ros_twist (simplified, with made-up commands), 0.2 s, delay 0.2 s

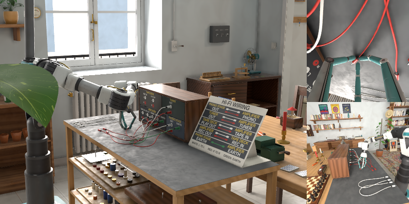R 538 -128 13, 28 23 -93, -76 64 -7, 16, tips 0 -16 200, 10 6 198, -13 8 200. Base. Camera -820 -2287 700, 57 79 -20, 81 -59 0

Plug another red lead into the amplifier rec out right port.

twist: {linear: {x: 0.000, y: 0.000, z: 0.000}, angular: {x: 0.00, y: 0.00, z: 0.00}}
gripper: {position: 0.002}
thumb: {thumb_x: 0.000, thumb_y: 0.084, thumb_z: -0.042}
index: {index_x: -0.109, index_y: -0.063, index_z: -0.058}
middle: {middle_x: 0.114, middle_y: -0.066, middle_z: -0.059}
cmd_vel: {linear: {x: 0.000, y: 0.000}, angular: {z: 0.00}}
